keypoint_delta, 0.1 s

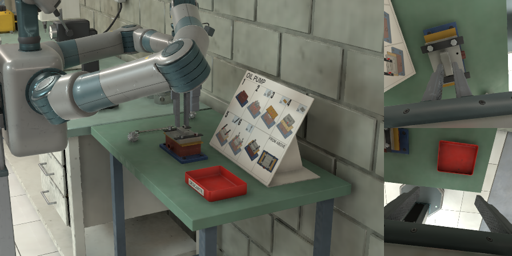R -23 476 1697, 0 100 0, 42 0 -91, 128. L -37 644 2017, 0 100 0, -94 0 -35, 21. Camera 756, 0 31 95, 100 0 0

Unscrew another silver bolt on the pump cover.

R500500500 L511501493500499524503499475
